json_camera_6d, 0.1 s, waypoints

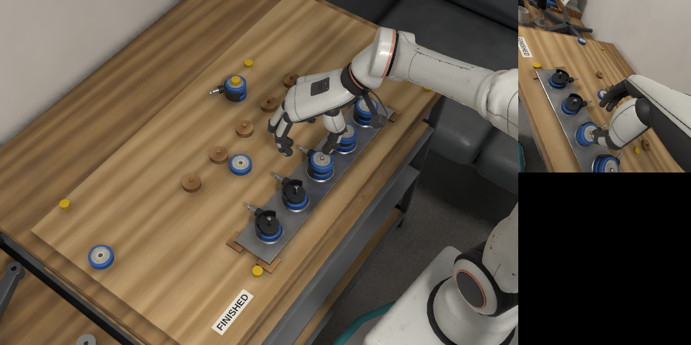R 102 -56 1360, 1 57 82, -100 -7 6, 59, tips 21 26 176, 34 107 178, 9 107 178, -14 57 93, -30 55 84. Base. Camera 1190, -1 -58 -82
{"arm": {"position": [0.102, -0.056, 1.360], "rotation": [-0.095, 0.817, -0.569, -0.995, -0.073, 0.062], "gripper": 0.059, "thumb": [0.021, 0.026, 0.176], "index": [0.034, 0.107, 0.178], "middle": [0.009, 0.107, 0.178], "ring": [-0.014, 0.057, 0.093], "little": [-0.030, 0.055, 0.084]}, "base": [0.000, 0.000, 0.000]}

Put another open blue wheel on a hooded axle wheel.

{"arm": {"position": [-0.008, -0.060, 1.389], "rotation": [0.482, 0.717, -0.504, -0.876, 0.397, -0.274], "gripper": 0.060, "thumb": [0.021, 0.026, 0.176], "index": [0.034, 0.107, 0.178], "middle": [0.009, 0.108, 0.178], "ring": [-0.014, 0.057, 0.094], "little": [-0.030, 0.056, 0.084]}, "base": [0.000, 0.000, 0.000]}
